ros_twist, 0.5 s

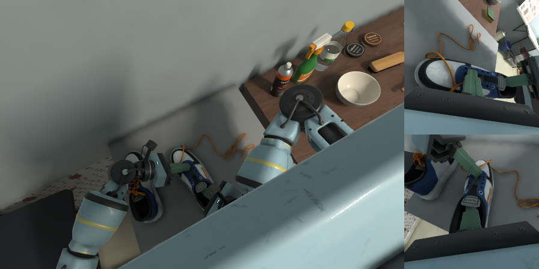R 374 -7 93, 65 23 -72, 34 -94 0, 0. L 478 -1 89, -33 -72 -61, -89 3 45, 0. Base. Camera 307 -37 744, 33 -11 -94, -59 -80 -11

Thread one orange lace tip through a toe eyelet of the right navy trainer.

right_twist: {linear: {x: 0.000, y: 0.000, z: 0.000}, angular: {x: 0.00, y: 0.00, z: 0.00}}
right_gripper: {position: 0.000}
left_twist: {linear: {x: 0.006, y: 0.001, z: 0.011}, angular: {x: 0.00, y: 0.00, z: -0.01}}
left_gripper: {position: 0.000}
cmd_vel: {linear: {x: 0.000, y: 0.000}, angular: {z: 0.000}}
